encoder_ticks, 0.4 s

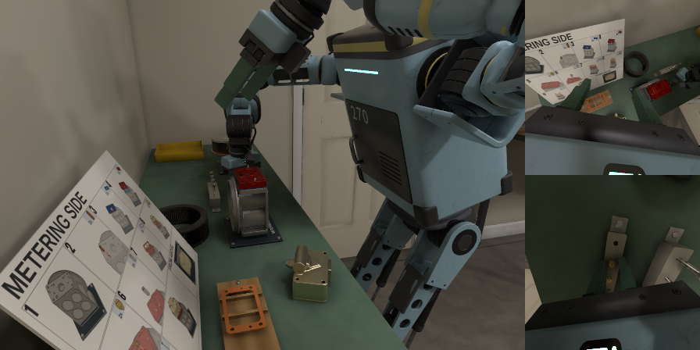R joints 108 39 -117 112 -100 66 -38, 414 -182 865, 0 -1 -100, 92 40 0, 22. L joints 136 72 -92 120 -82 68 19, 471 274 1217, 55 -35 -76, -54 -84 0, 75. Torso joints 474. Base. Camera 535 779 1276, -18 -92 -35, -98 20 -3
3278,2492,721,3321,912,2800,1611,22,3596,2863,997,3417,1113,2824,2268,75,474,0,0,2048

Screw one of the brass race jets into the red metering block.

3277,2492,721,3321,910,2799,1611,0,3596,2863,997,3417,1113,2824,2268,75,474,0,0,2048
